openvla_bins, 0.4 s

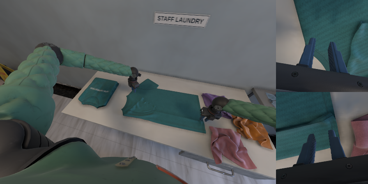R 495 206 752, 1 65 76, 96 21 -19, 26. L -40 -18 945, 0 65 76, 59 61 -52, 26. Base. Head 16 49. Camera 1587, 0 -65 -76

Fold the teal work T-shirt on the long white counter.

114 111 116 127 127 129 67 138 113 116 128 128 128 67 128 128 128 128 128
